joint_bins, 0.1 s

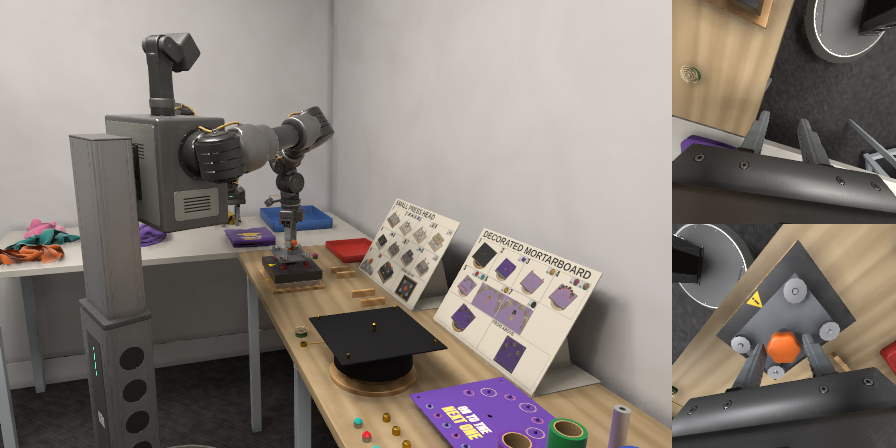R joints 101 -13 -122 81 -58 15 -122, 496 52 140, 0 0 -100, 80 60 0, 51. L joints 106 49 -123 125 -67 -3 -122, 421 329 166, 0 0 -100, -97 25 0, 40. Torso joints 819. Base. Camera -513 -1321 611, 64 73 -23, 75 -66 1

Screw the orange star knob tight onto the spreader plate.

128 128 127 128 129 128 123 86 128 128 128 128 128 128 128 93 128 128 128 128
